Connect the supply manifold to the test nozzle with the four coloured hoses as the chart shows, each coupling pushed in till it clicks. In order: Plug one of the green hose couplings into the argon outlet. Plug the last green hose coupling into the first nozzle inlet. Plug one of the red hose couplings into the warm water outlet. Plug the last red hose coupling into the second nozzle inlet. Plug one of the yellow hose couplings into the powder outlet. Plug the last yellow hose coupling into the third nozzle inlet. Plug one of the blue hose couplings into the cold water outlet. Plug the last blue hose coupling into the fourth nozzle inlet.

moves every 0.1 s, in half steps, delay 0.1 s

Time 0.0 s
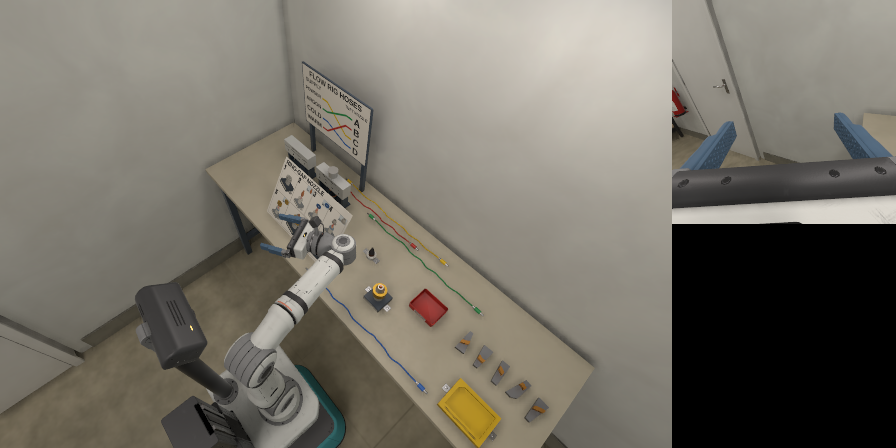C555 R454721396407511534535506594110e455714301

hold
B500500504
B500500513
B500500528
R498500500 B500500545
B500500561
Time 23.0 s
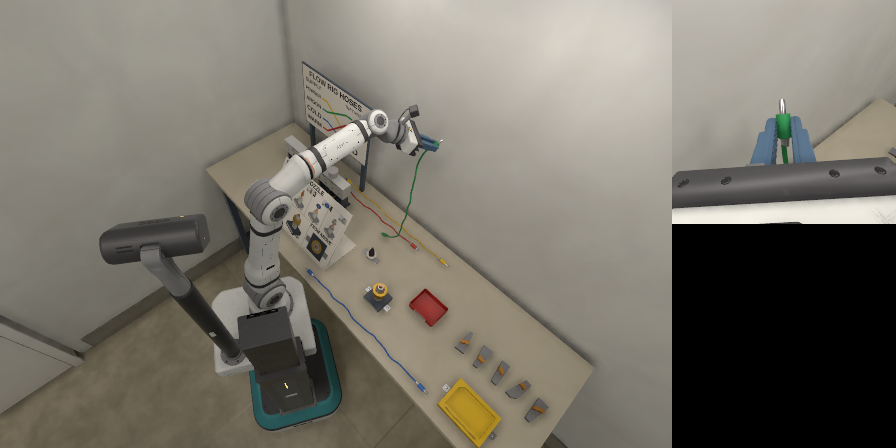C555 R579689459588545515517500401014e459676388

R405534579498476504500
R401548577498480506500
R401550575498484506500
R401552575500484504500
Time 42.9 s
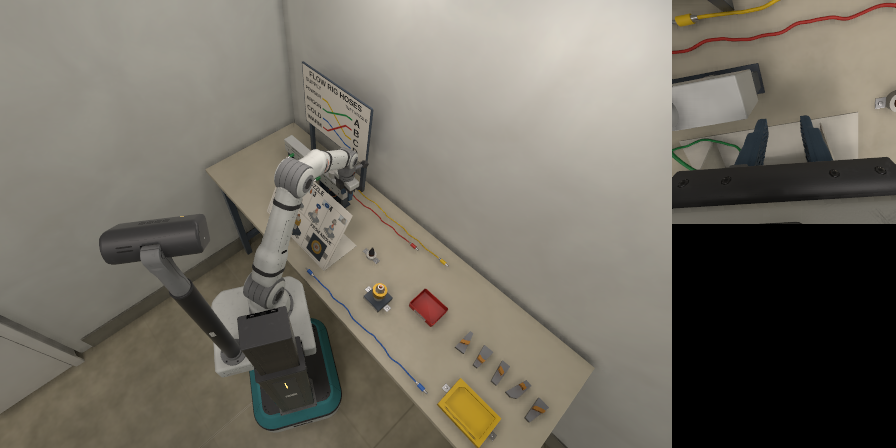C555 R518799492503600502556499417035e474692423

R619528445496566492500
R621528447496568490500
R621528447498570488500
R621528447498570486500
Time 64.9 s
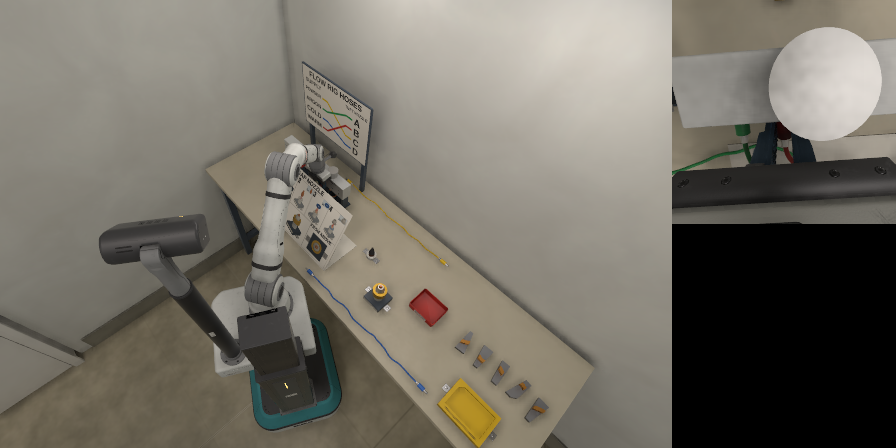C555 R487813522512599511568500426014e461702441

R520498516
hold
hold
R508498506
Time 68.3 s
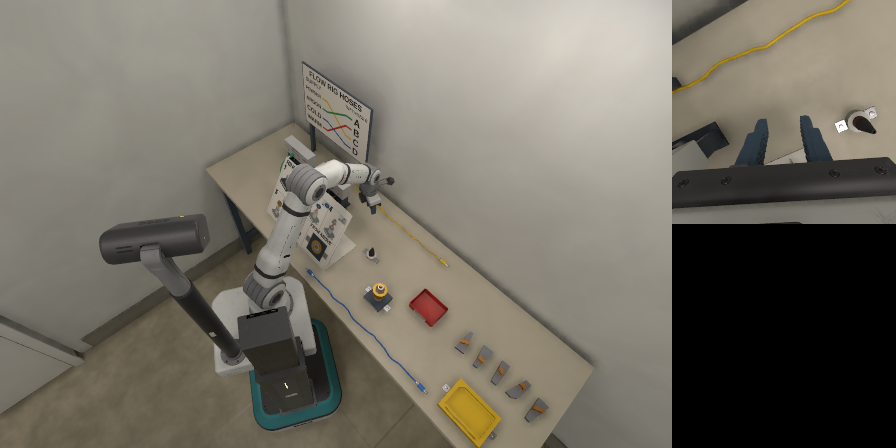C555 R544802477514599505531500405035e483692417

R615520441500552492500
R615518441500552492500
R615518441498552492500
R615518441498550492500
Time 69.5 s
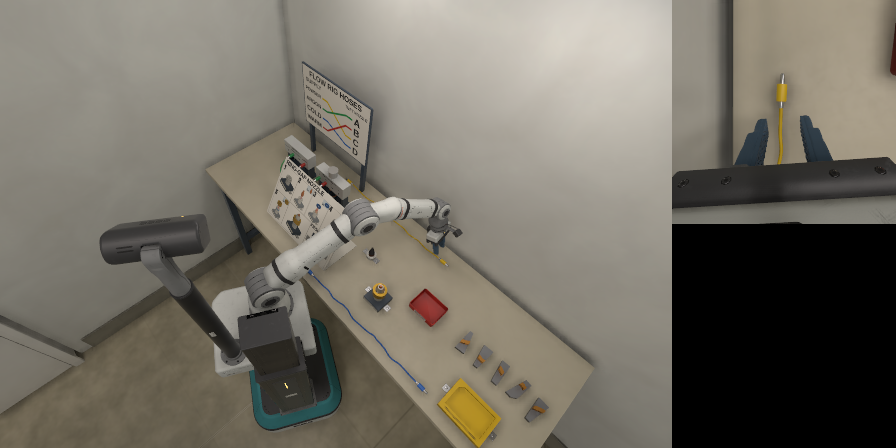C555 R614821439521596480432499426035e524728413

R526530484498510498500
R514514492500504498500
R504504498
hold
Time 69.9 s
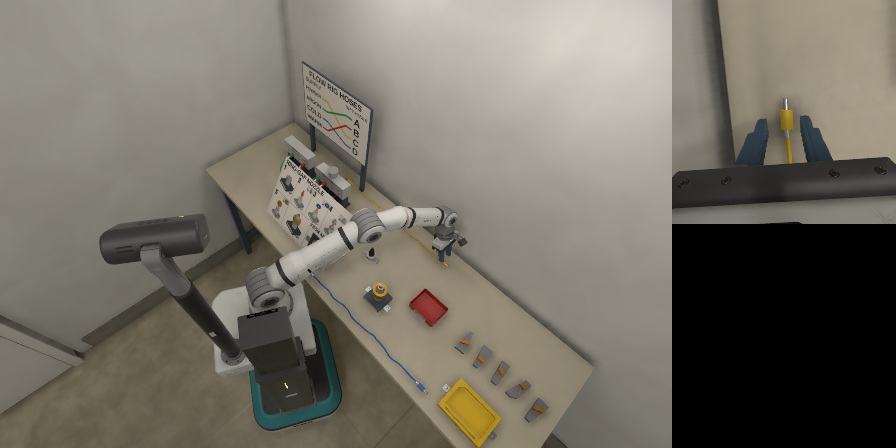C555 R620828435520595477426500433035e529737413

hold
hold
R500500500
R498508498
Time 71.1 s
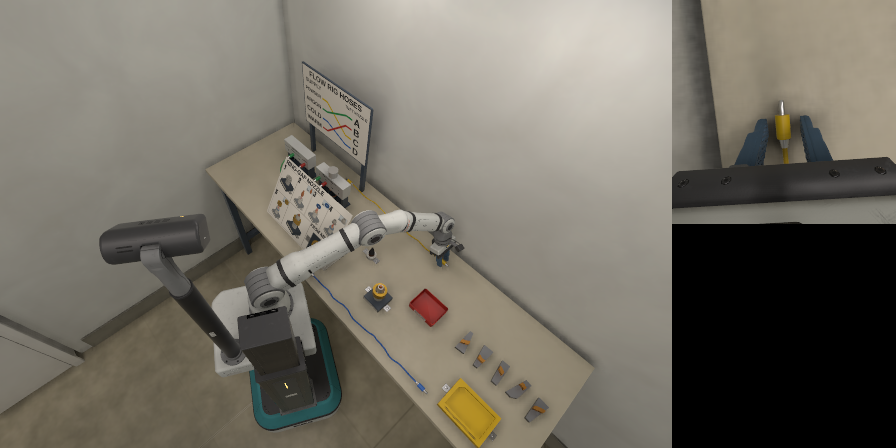C555 R619836433521595477425500434035e530740413

R500504500500500500465
hold
hold
R502504502500500500500
hold
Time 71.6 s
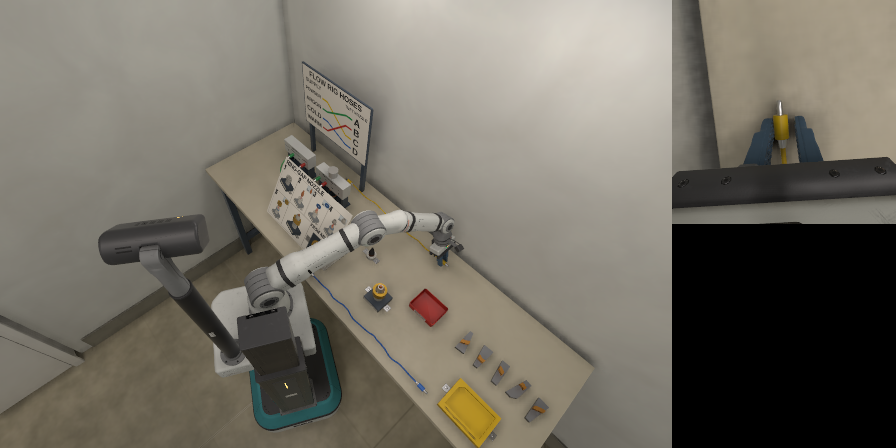C555 R619836433521595477425500434019e530740413

hold
hold
hold
R496480504500498498500
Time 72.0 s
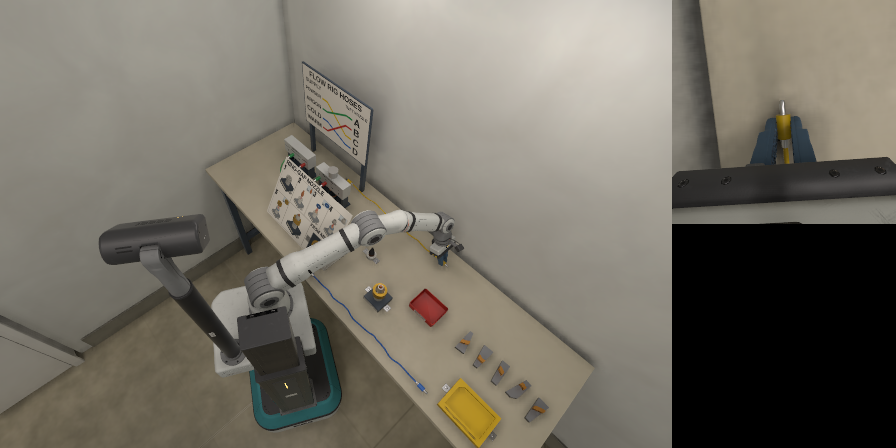C555 R619836433520595477425500434014e530740413

R488452506498496496500
R476416506492488492500
R470394508486480488500
R464380512484474484500
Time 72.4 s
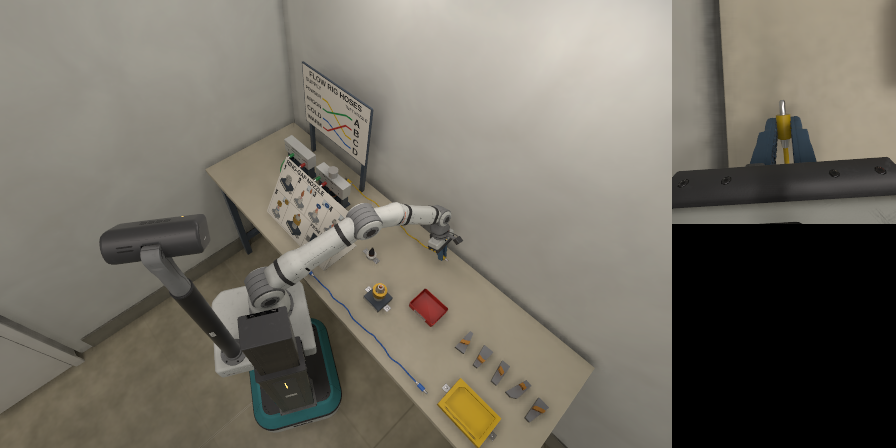C555 R616823434527593475430501429014e526731413

R458376512482470480500
R452376514482466478500
R448380517484464478500
R448380519484464476500
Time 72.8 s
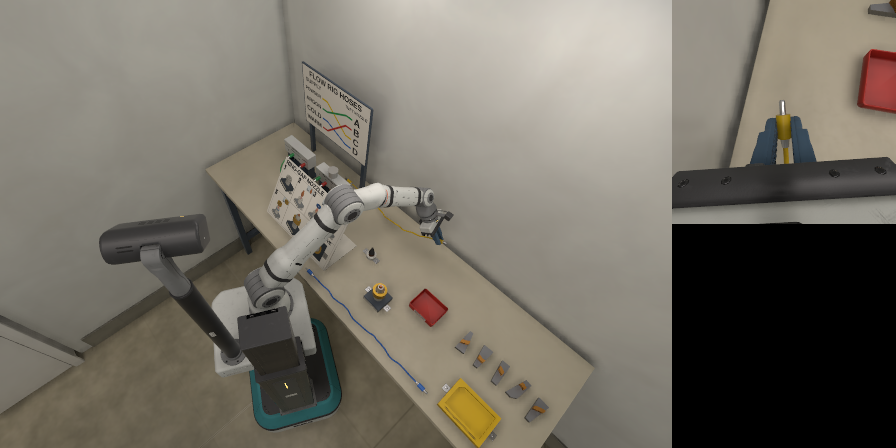C555 R606796438547584472449500414014e509708412

R448378521486464476500
R452378524490464474500
R458376524494468474500
R464374526496472476500
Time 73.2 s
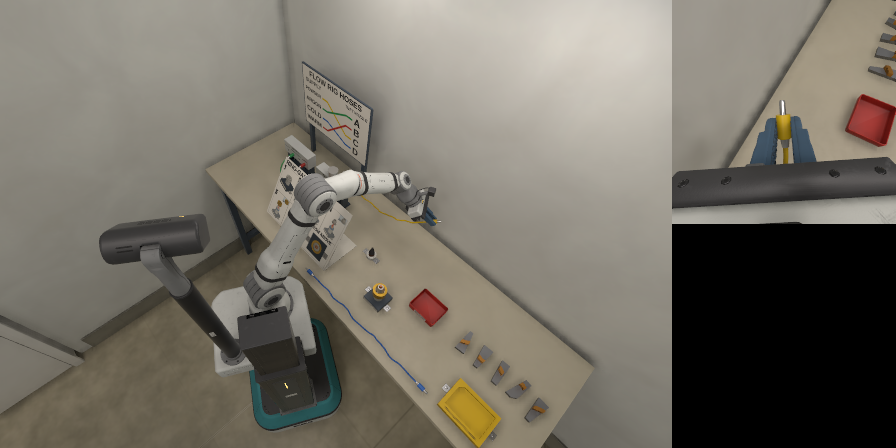C555 R595769443569570481475499403014e489690406

R470372528498478480500
R476370530498482484500
R480370530498484488500
R486370532500484488500
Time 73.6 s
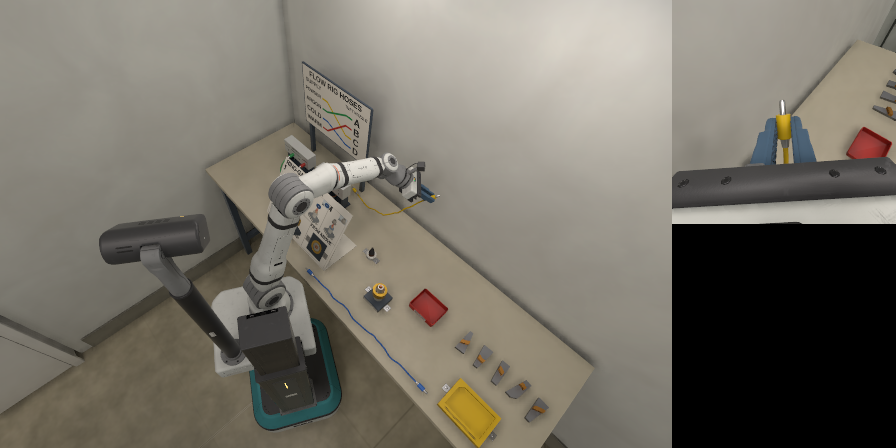C555 R589741449580559493491500400014e473681398

R492370532500484486500
R498368534500482486500
R498370534500482488500
R496370536502484488500
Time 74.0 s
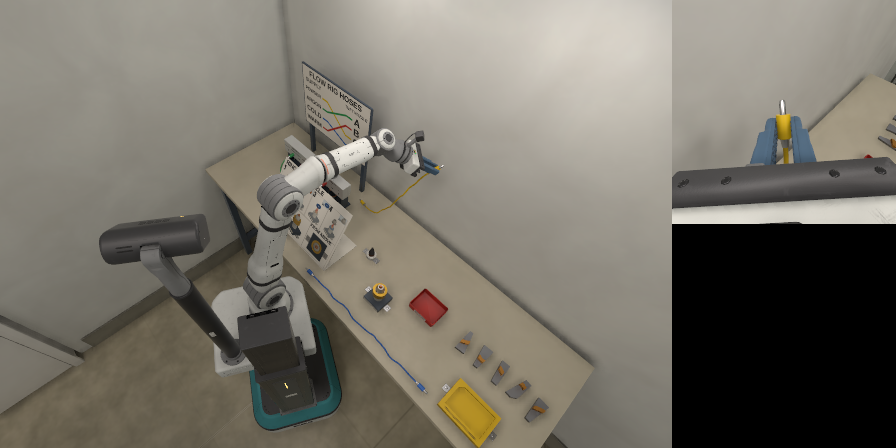C555 R587712456586551503504500400014e467678394

R490376540502484488500
R469402556502478492500
R443436567502472494500
R417484569500472500500
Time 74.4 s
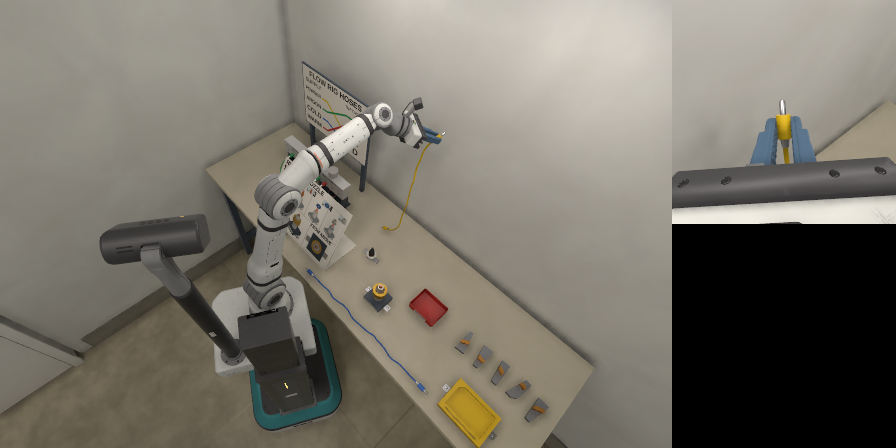C555 R583688467588545517519500402014e465678394

R399526569498476504500
R393546569498480506500
R393550567498484506500
R393550565500486504500
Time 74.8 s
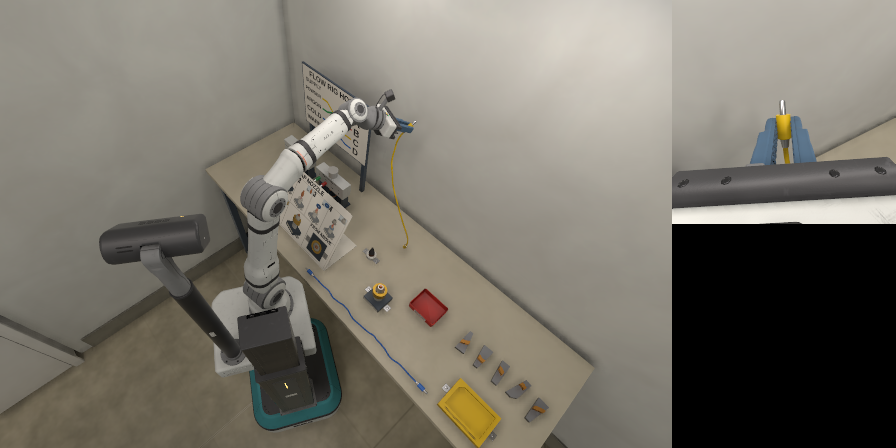C555 R561693482583547531535500406014e457676391

R391550565500486504500
R391548565500484504500
R393548565500484502500
R393548565502484502500
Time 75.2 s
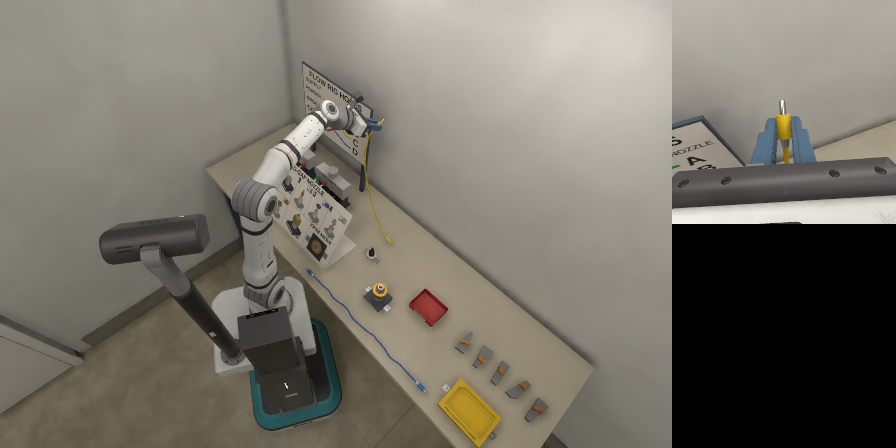C555 R537704497578549539545500411014e452675389

R393550567500484502500
R395554567500484502500
R399558569498484502500
R403564569496484504500
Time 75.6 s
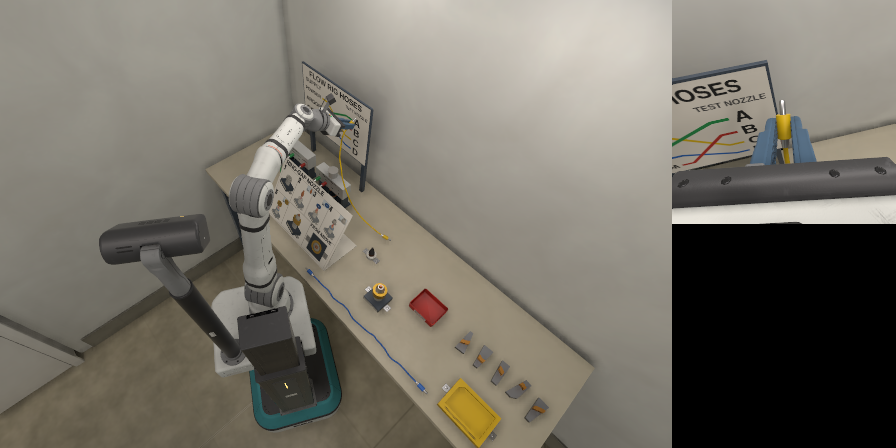C555 R514715512572549548555501417014e449675392

R407570569494484506500
R411576569492486510500
R417582567492490514500
R423590567490492514500
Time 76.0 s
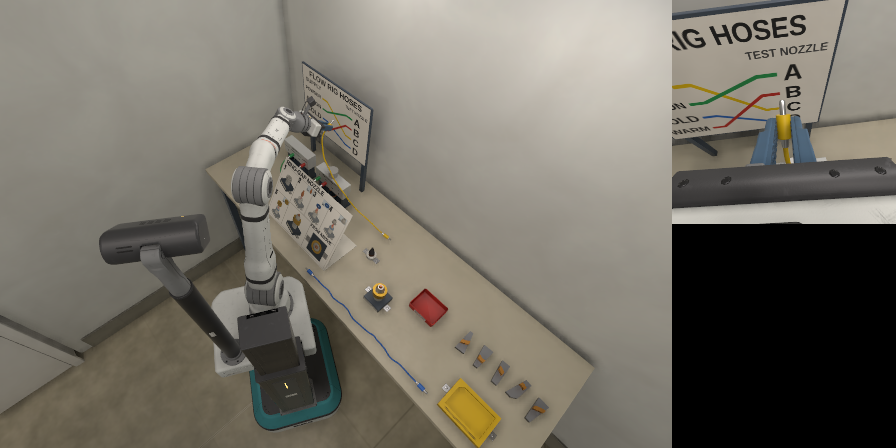C555 R494731527564556553564500423014e447678403

R429594567488494514500
R431600561482498518500
R433604555476500524500
R435608551466502536500
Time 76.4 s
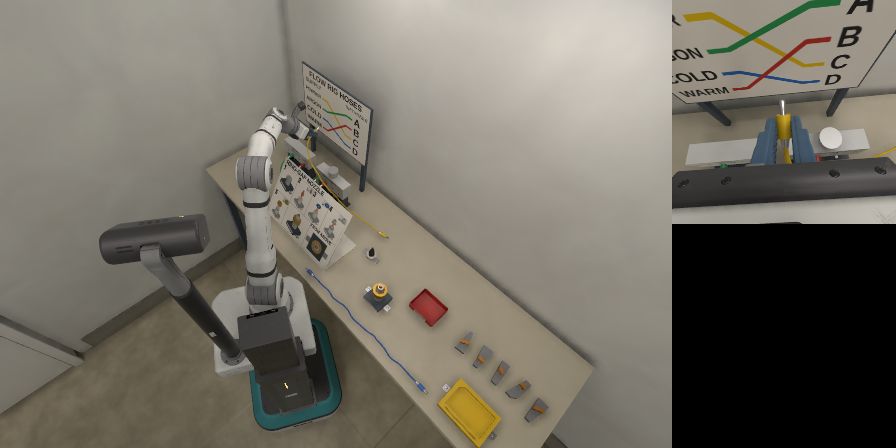C555 R478752541555569547565499424014e445685421

R434610547460502546500
R427606553466496546500
R421596557478494538500
R419584561490496530500
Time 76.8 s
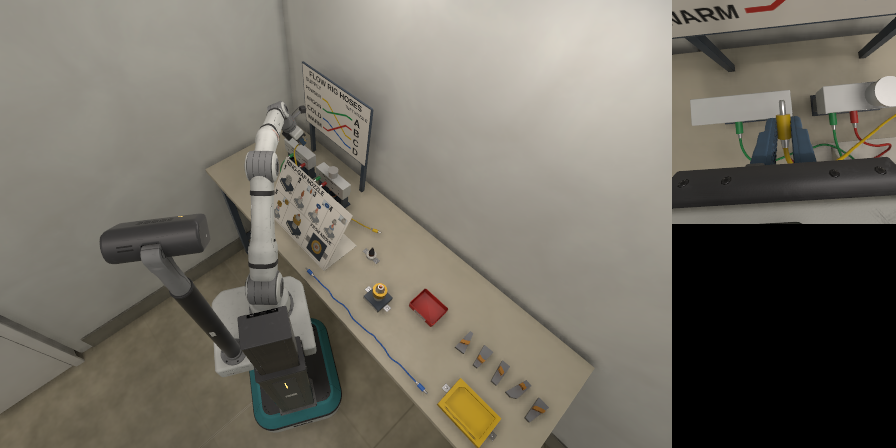C555 R463776553530592526566499425014e444701443

R421576563498498524500
R431564557502500518500
R444550547504500514500
R458534536504500510500
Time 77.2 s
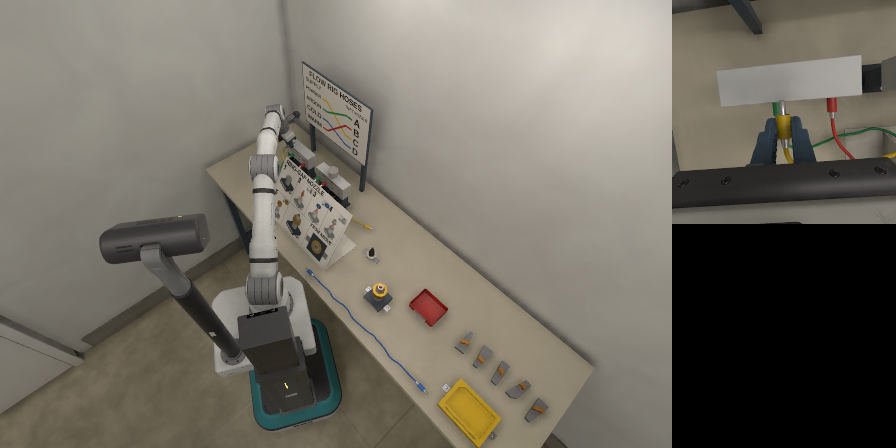C555 R446792565514596523566508426014e441720458

R472524526502498506500
R486512514
R496502504502500502500
hold
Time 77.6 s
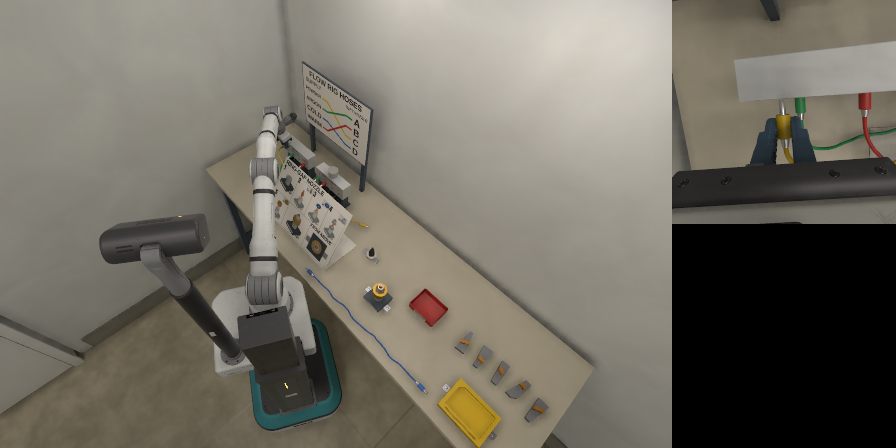C555 R441797570510596524567512426014e439728463

hold
hold
hold
hold
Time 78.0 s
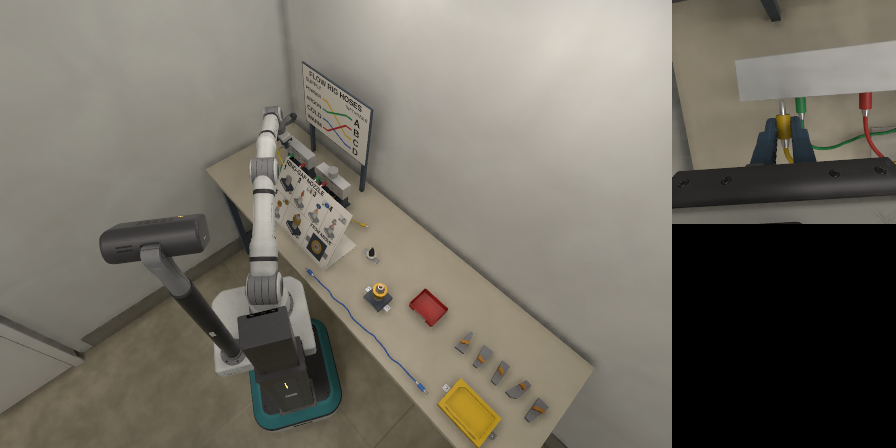C555 R441796570510596525566512426014e439728463

hold
R492514506
R482528514
R476538518500500498500
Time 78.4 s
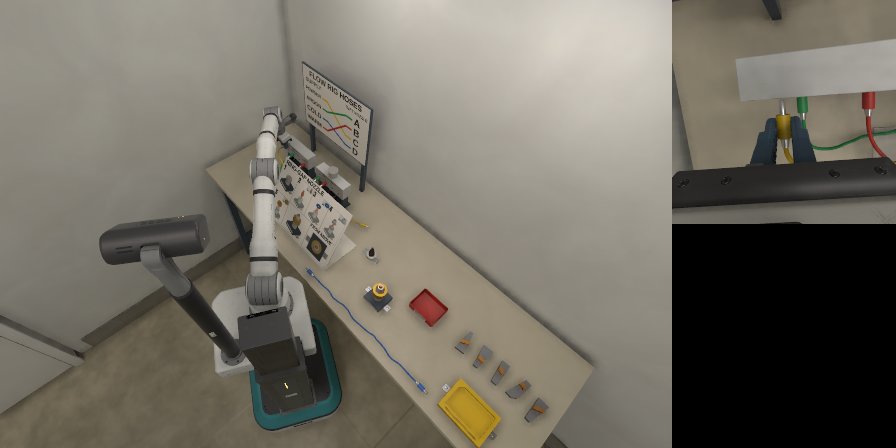C555 R440798571510596525566512426014e439729464

R478540518
R486538512504502496500
R494538508506502494500
R498536504506500494500
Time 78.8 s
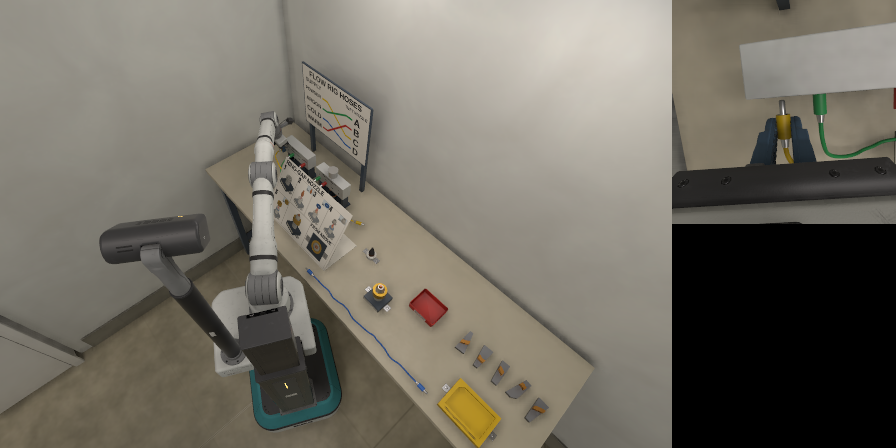C555 R436807574513596526566512426014e436737467

R500532502506500496500
R502518502
R504502502
R508498504500500498500
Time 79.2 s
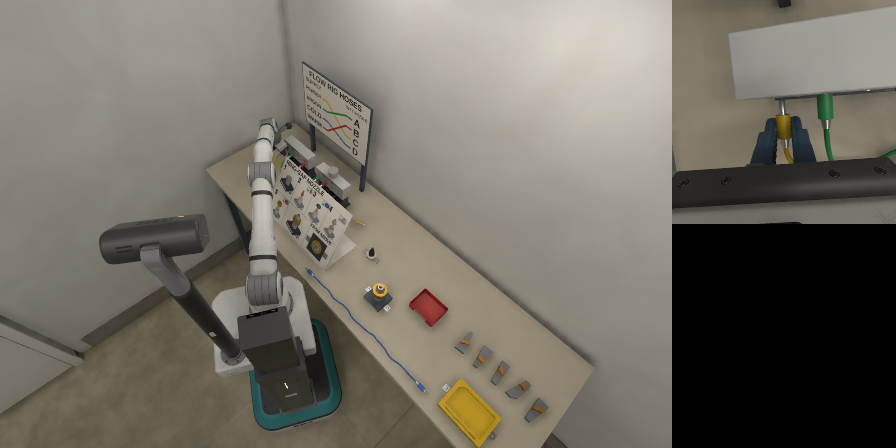C555 R436813575515594529566513426014e435737467

R510500506
R510500508
R514498510
R516498512
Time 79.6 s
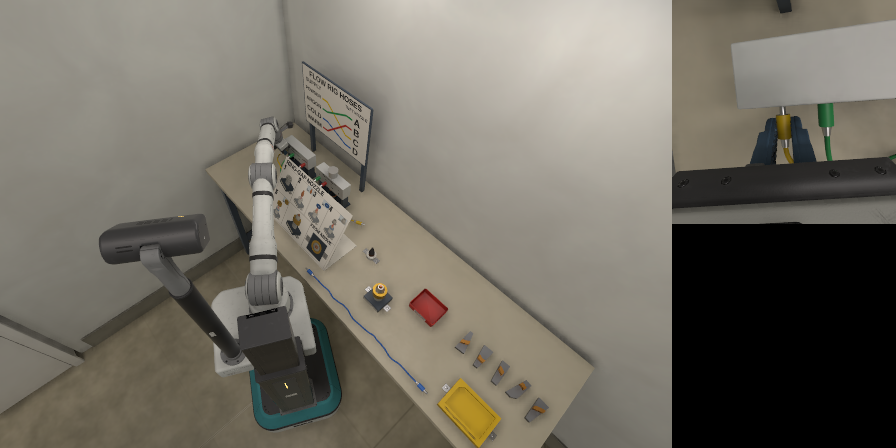C555 R438813576515594529567512426014e436739468

R518498514
R518498514
R522500516
hold
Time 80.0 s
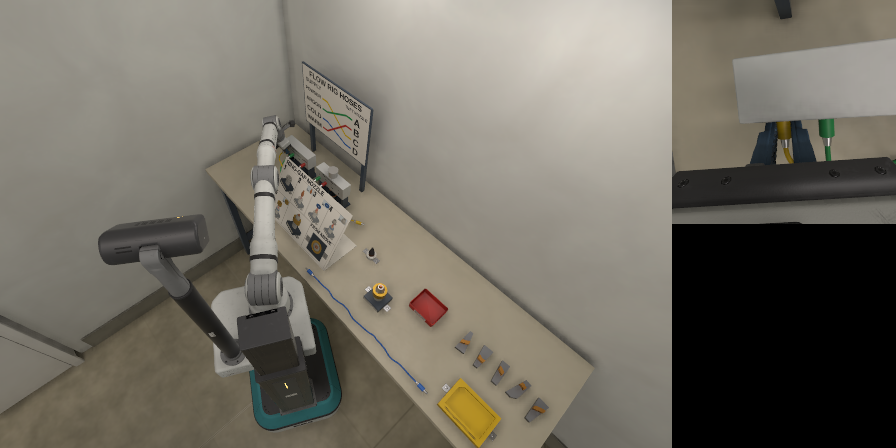C555 R440813578515595528566512426014e437744470

hold
R512500508
R506500502
R504500500
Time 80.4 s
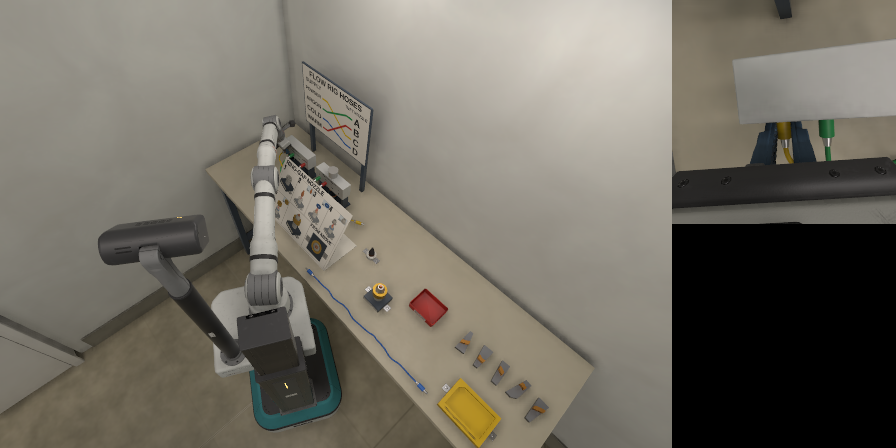C555 R440813578515595528566512426014e437745470

R500498498
hold
hold
R500498498500500500521
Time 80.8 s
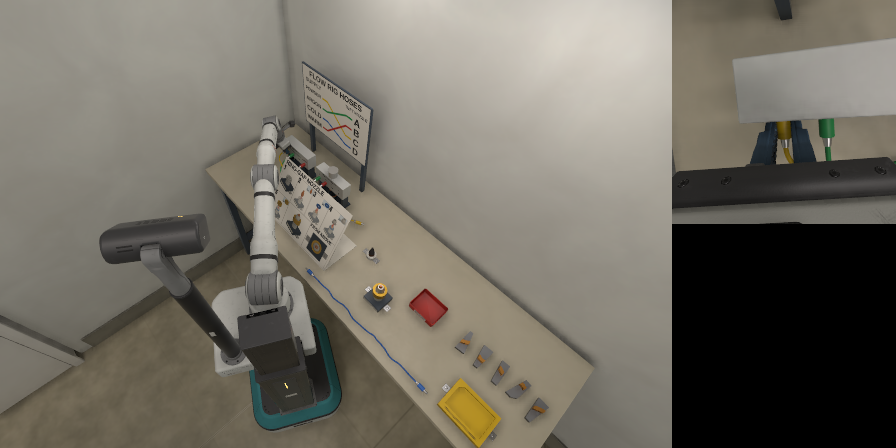C555 R440813578515594529566512426014e437742469

hold
hold
hold
hold
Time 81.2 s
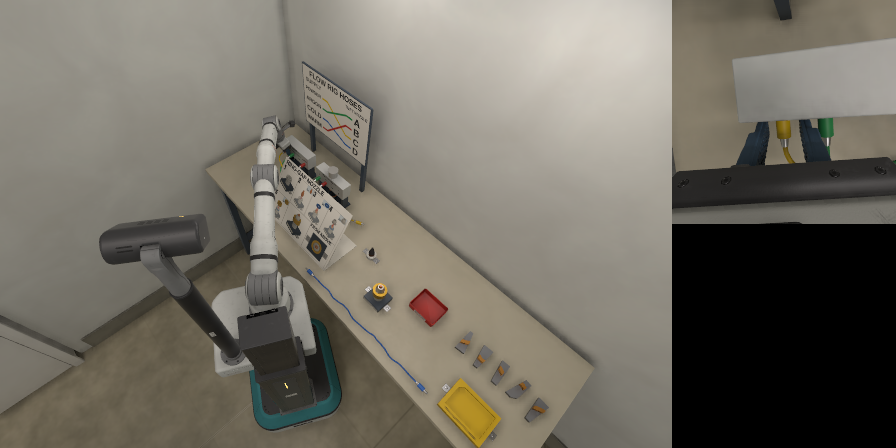C555 R440812578515594529566512426035e437742469

hold
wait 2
R500478498498500502500
R500454496496500506500
R504442492494500508500
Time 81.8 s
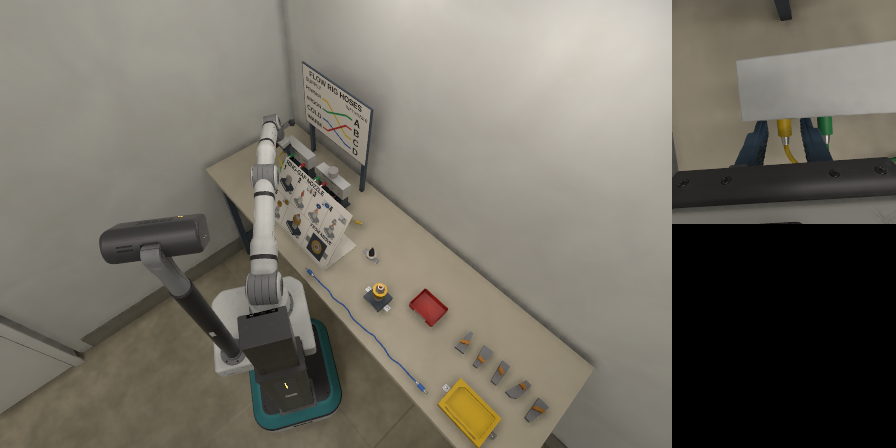C555 R439809578514595528566512426035e437742469

R512444482492500506500
R532456460490500504500
R553466437488498502500
R571474417488496502500
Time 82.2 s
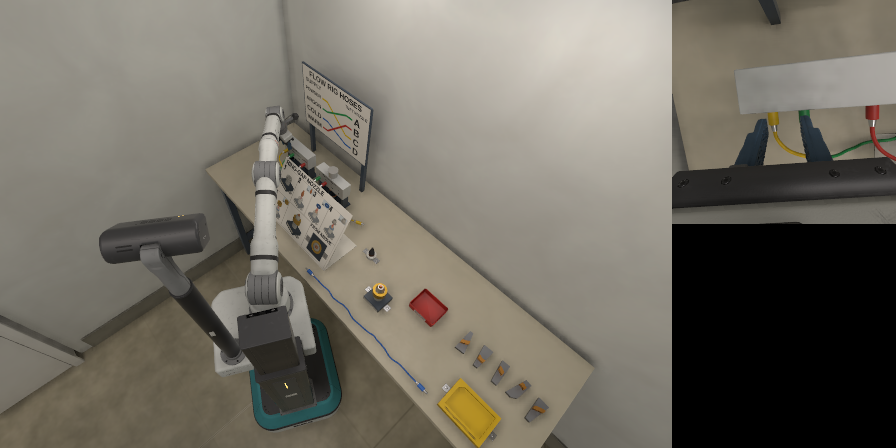C555 R444799572510597522566510426035e440736467

R581480407490494502500
R585480403492494502500
R585480403494496504500
R583482403498496502500
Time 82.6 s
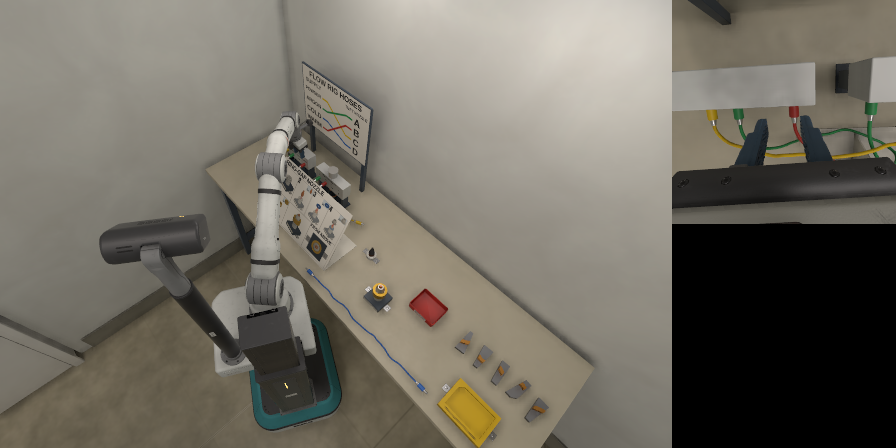C555 R462794551508598516569506428035e449713454

R585482405500496502500
R585480405502498502500
R585482407504500500500
R585482407506500498500
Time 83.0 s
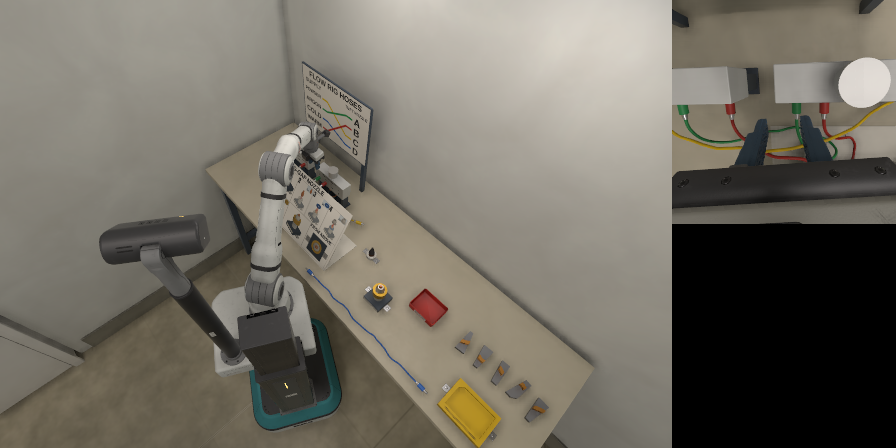C555 R480790530506598518570509429035e457698438

R587480407506502498500
R587480407506506498500
R587486409506510496500
R591506417504520496500
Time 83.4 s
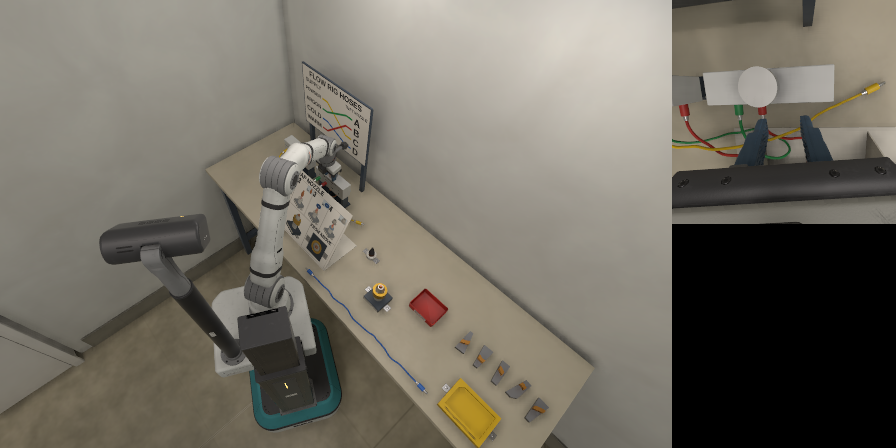C555 R499786509508597523568512428035e462687421

R593528429500532496500
R580554455494548498500
R562572477492562500500
R550582485490570500500
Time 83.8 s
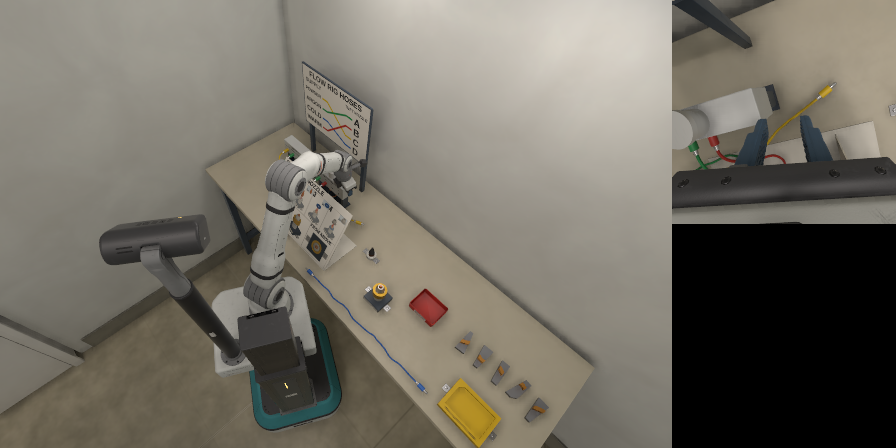C555 R517794496515597519545510411035e468686416

R542580480490572500500
R536580472492572502500
R532580468494572504500
R530578466494566504500
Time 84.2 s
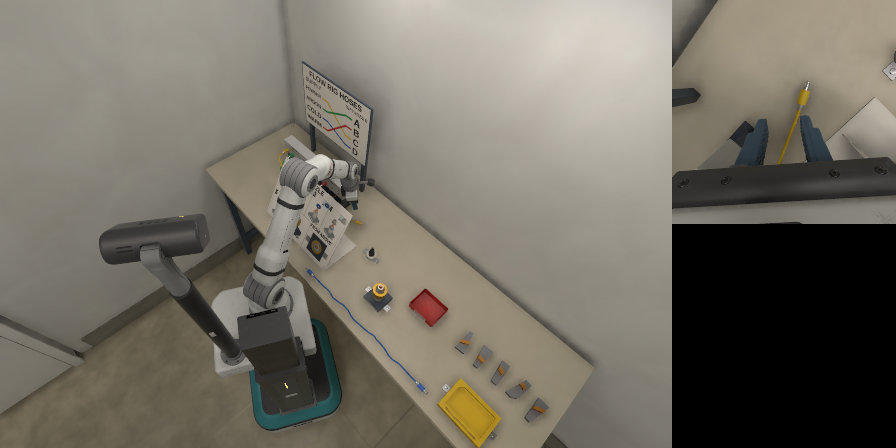C555 R526812491519598503492504400035e475694426

R526570468494556504500
R520554476496540502500
R516538484498526502500
R506520492500514502500
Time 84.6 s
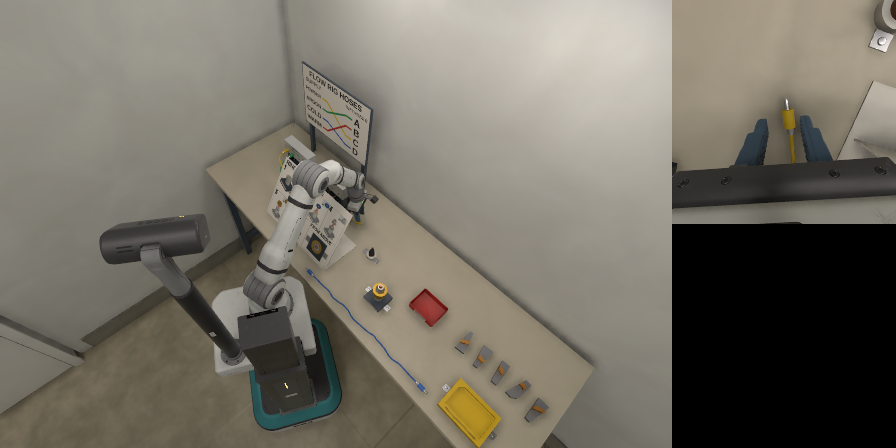C555 R531826485516598492456500410035e483703433

R502506498500504500500
R500498500
hold
hold
hold
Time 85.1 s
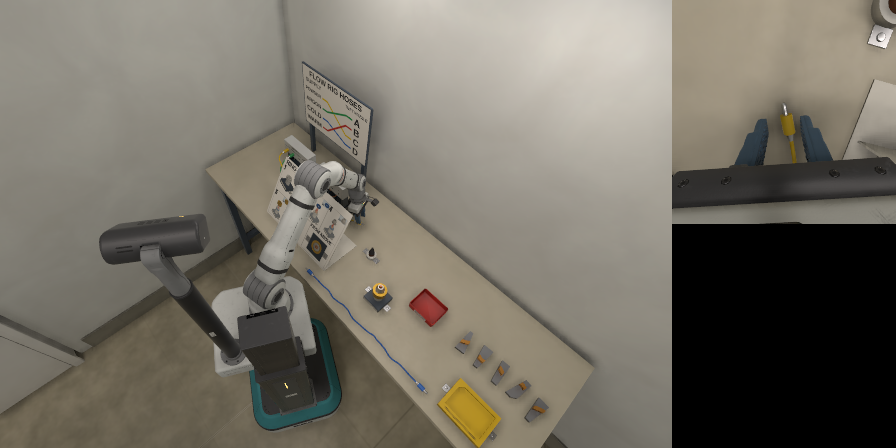C555 R532828484515598492453500412035e485705434

R494512500500490500500
R488524498500480500500
R488528498500484500500
R492526500500492500500
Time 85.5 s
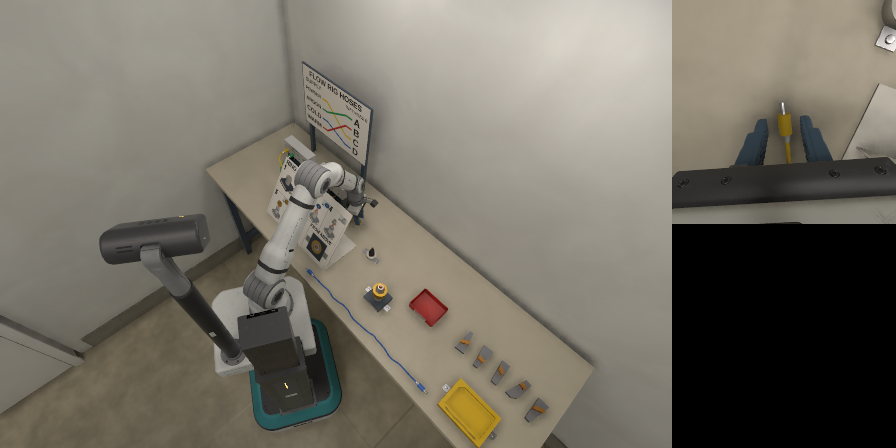C555 R530831484516598493461500408035e485705435

R496524500
R498522500
hold
R500502500
